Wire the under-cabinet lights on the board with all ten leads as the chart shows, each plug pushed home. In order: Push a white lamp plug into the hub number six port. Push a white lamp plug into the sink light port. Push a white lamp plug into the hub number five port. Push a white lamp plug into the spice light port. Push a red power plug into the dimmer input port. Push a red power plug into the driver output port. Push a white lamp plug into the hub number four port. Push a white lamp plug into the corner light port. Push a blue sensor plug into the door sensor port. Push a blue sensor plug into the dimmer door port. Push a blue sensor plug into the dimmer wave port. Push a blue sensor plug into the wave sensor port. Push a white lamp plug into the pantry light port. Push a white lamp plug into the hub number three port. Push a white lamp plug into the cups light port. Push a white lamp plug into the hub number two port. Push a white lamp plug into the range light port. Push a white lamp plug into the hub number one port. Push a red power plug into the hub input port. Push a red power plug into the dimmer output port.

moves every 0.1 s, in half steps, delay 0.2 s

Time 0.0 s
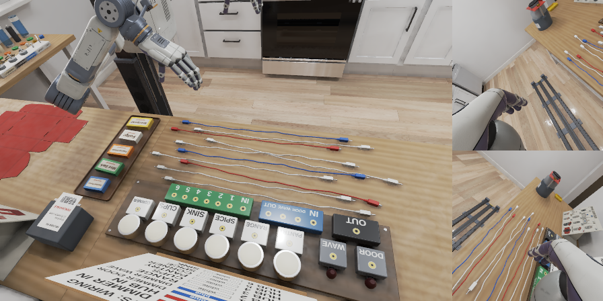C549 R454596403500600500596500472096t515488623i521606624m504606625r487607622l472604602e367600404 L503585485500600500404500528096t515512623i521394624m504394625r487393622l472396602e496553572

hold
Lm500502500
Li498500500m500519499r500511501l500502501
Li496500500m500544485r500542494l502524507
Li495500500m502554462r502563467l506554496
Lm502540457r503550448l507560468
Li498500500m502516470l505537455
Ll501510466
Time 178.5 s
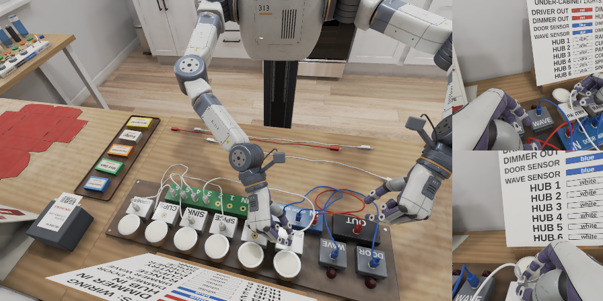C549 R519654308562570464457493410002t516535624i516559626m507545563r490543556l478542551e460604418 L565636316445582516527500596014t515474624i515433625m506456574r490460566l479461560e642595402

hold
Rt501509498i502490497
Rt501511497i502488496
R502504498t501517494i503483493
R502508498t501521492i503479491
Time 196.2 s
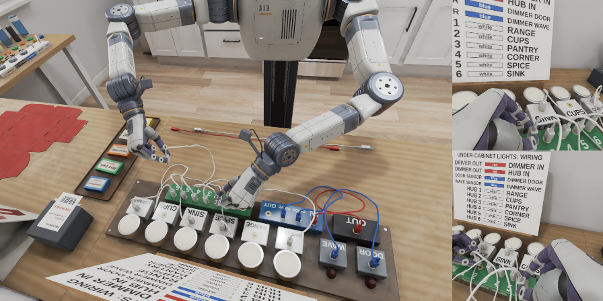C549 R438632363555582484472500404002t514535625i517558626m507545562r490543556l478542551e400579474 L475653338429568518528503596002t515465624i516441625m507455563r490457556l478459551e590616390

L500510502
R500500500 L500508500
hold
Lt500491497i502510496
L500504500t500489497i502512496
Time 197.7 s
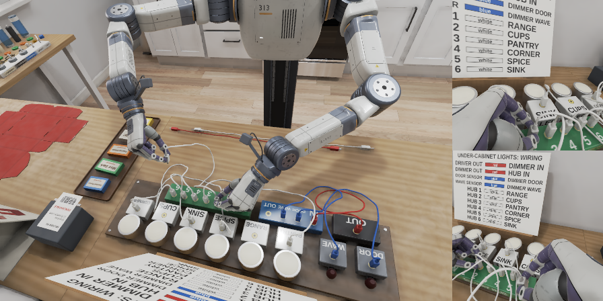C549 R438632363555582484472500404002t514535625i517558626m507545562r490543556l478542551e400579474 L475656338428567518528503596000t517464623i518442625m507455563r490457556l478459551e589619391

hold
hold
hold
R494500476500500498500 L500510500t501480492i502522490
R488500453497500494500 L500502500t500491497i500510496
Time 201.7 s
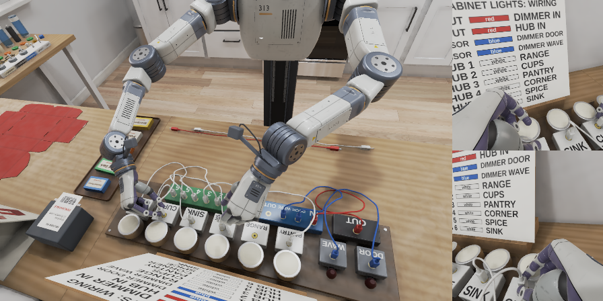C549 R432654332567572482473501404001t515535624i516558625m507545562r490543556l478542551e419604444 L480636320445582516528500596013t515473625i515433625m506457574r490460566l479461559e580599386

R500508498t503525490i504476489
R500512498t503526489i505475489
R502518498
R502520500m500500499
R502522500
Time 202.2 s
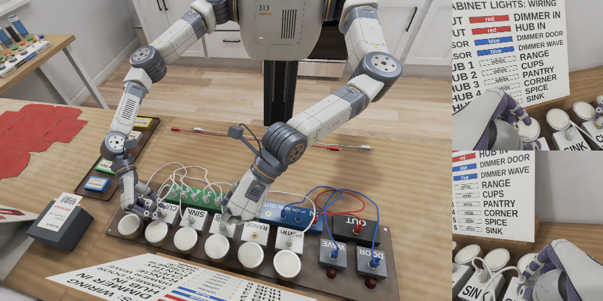C549 R432655332567572481472501404000t515536624i516558625m507545563r490543556l478542551e420604443 L480636320445582516528500596013t515473625i515433625m506457574r490460566l479461559e580599386

R500524500
R500526500
hold
R502520500
hold
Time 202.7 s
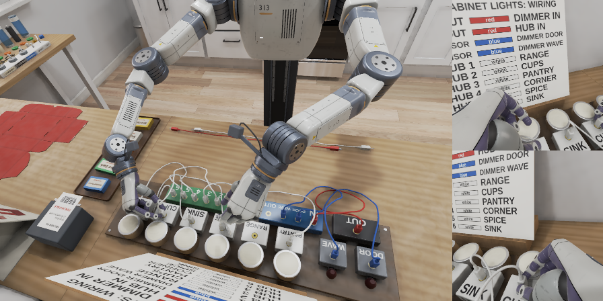C549 R432657332567571481472501404000t516536624i516558625m507545562r490543556l478542551e421606443 L480636320445582516528500596013t515473625i515433625m506457574r490460566l479461559e580599386

hold
R502508500t502525490i505476489 L517502506499500494500
R502502500t501517493i503483493m500500502r500499502l500499501 L538502519499500488500
R502500500t500502498i501497498m499499507r500500504l501498505 L563500530496500482500
R502500500t499492500i499507500m499500507r500498507 L578500541496500478500
Rt499491500i499509500m500499509r500499505l500499504 L587498546496500476500
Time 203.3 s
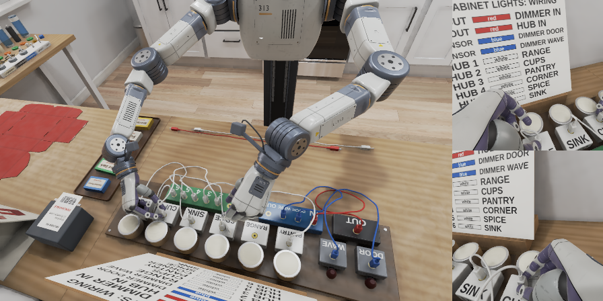C549 R432657332567572481472501404001t515535624i516558625m507544565r490542558l478541553e420606443 L486636323450585515528500596013t515473625i515433625m506457574r490460566l479461559e588597385

R498496500t500491501i499509501l500499503 L587498550498500474500
R490488503t500496500i499504500r500500502l500499503 L587498548498500474500e577472505
R478472504500500502500t500499500r500500502l501500504e488476503 L587498550496502474500e573470507
R463444509503500506500i500499500r500500502l501500503 L587500548496502474500e567474510
R451416515505500512500 L587500550498502474500e568476514
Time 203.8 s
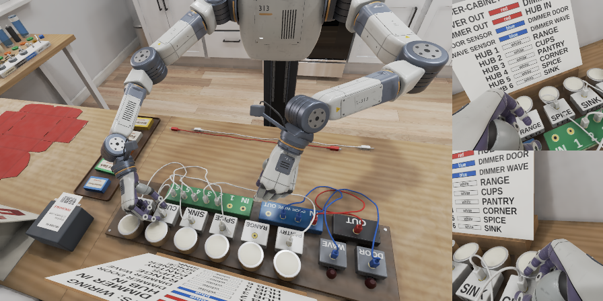C549 R431656333567572482473501404014t515526624i515568625m507543574r490541564l478539558e420605443 L505636333466593512527498596013t515473625i515433625m506457574r490460566l479461559e603594385

R452400525508498519500r500499501l500500501 L587498548498500474500e560478515
R467402537511496527500 L585498550496500474500e560474517
R493424559513496533500l500500499 L585500550496500474500
R518454583513496537500 L587500550498502474500
R535480601514496539500 L589500548498502474500
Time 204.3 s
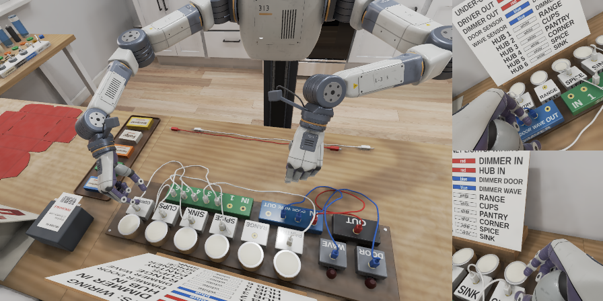C549 R422636340554583487474503404014t515526624i515567626m507543574r490540566l479539561e411587451 L528636346487599507526496596013t515473625i515433625m506457574r490460566l479461559e622587390

R542492609515496537500 L587500548498502474500
R546496610515496537500e475440573 L587506548496500474500
R546498610515496537500 L585510548498500476500
R546498608515496537500 L585516546498500478500
R546502610518496539500 L585522546498500478500
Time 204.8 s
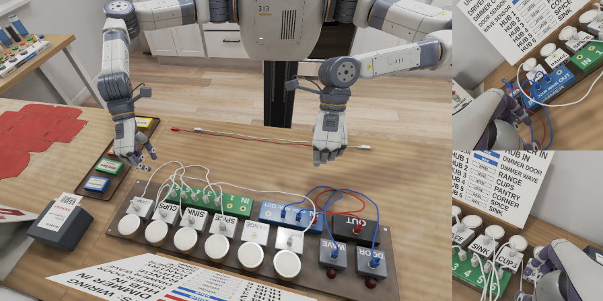C549 R429633365527596498475505403014t515526624i515567626m507543574r490540566l479539560e403572469 L549637358507600505526494596013t515473625i515433625m506457574r490460566l479461559e635584396

R546504608518496539500 L585526546496500478500
R546508608515496537500e497482528 L583528547496500480500e550498538
R546522606515496537500 L585530546498500480500
R544534602515496535500 L583528547498500480500
R543548600515498535500 L583530547498500480500
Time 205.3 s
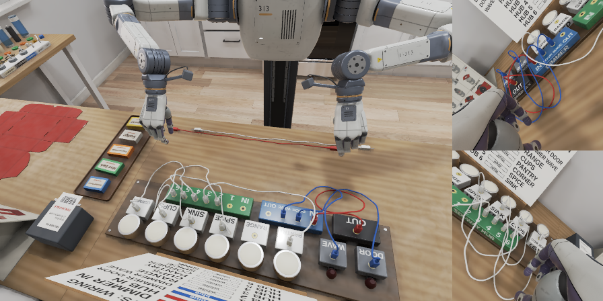C549 R438634388500600508475507403014t515526624i515567626m507543574r490540566l479539560e401569478 L567642368521598502525493597013t515473625i515433625m506457574r490460566l479461559e645585403

R541556597515498533500 L583530547496500480500
R541560595515498531500e505524463 L582530545496500480500
R539560591515496531500e508522451 L580528545496500480500
R531550575512498525500 L566522538499500484500
R523536556508498519500 L549518528499500488500
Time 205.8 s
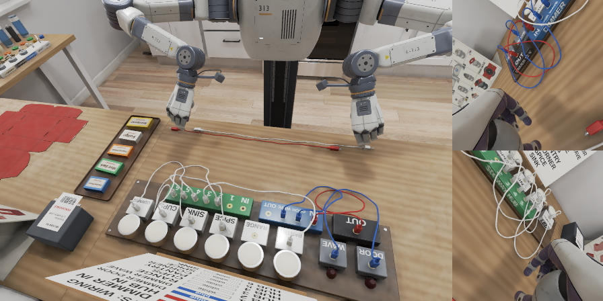C549 R447647414471594518474511404014t515526624i515567626m507543574r490540566l479539560e401571474 L589649380538593499523491597013t515473625i515433625m506457574r490460566l479461559e658586417

R513520529505500510500 L527510514
hold
R500502502
hold
hold
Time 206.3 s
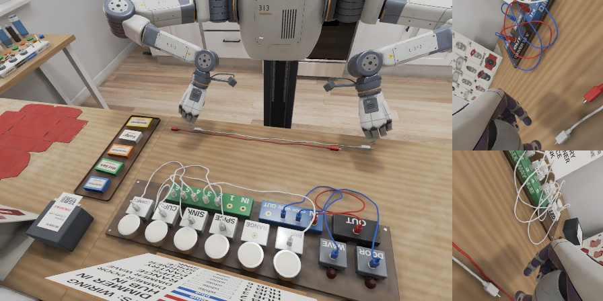C549 R449651422463590521474512404014t515526624i515567626m507543574r490540566l479539560e403573467 L596651384542591499523491597013t515473625i515433625m506457574r490460566l479461559e662587422

R484512526514498497500e489518533
R471528551528498493500e477526560
R462554566533498493500e476548568
R467570555528498493500e485550550
R479566534518498496500e492542525
R491546513e498520504
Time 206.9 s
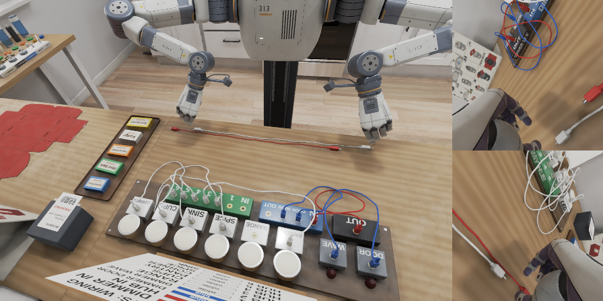C549 R445656429465588533475525406014t515526624i515567626m507543574r490540566l479539560e400577476 L596651384542591499523490597013t515473625i515433625m506457574r490460566l479461559e662587422

R500524502
R502516500
R499510494
R497504486
R494502476
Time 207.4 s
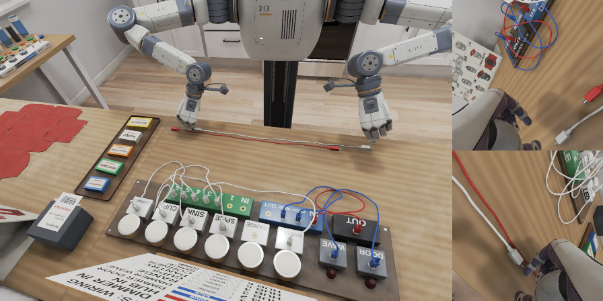C549 R443666434466585539477533409014t515526624i515567626m507543574r490540566l479539560e399583478 L596651384542591499523490597013t515473625i515433625m506457574r490460566l479461559e662587422

R491500467
R488502461i500502500
R489500463i499503500
R494496476
R499486492498500500500i499504501
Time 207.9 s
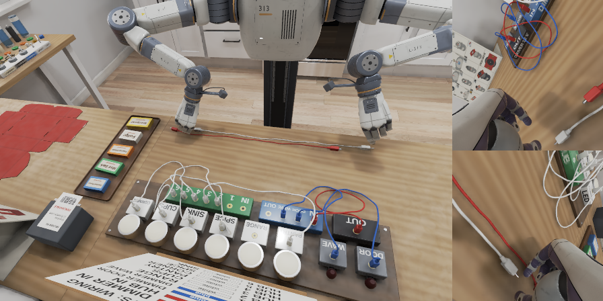C549 R441667428466585539477533409013t515526624i515565625m507543574r490540566l479539560e400583475 L596651384542591499523490597013t515473625i515433625m506457574r490460566l479461559e662587422

R514456497492500503500i500501500
R528426493482500504500e502472500
R545422486472500507500i500499500
R549440483469500507500
R537468489476500506500
